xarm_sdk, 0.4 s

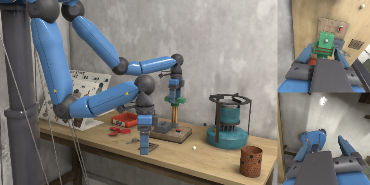R 444 -293 210, 0 0 -100, 0 -100 0, 94. L 602 384 204, -1 1 -100, -44 -90 0, 77. Base. Camera 464 -1361 666, -4 97 -24, 100 4 0
right.set_servo_cartesian([444.0, -293.1, 209.9, 180.0, -0.1, 0.0])
right.set_gripper_position(850)
left.set_servo_cartesian([602.2, 384.4, 203.7, -179.9, 0.6, -26.0])
left.set_gripper_position(692)
base.move(0.0, 0.0, 0.0)

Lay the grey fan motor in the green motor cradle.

right.set_servo_cartesian([444.1, -293.1, 209.9, 180.0, -0.1, 0.0])
left.set_servo_cartesian([601.6, 384.5, 230.2, -179.3, 0.2, -25.5])
left.set_gripper_position(565)
base.move(0.1, 0.0, 0.0)
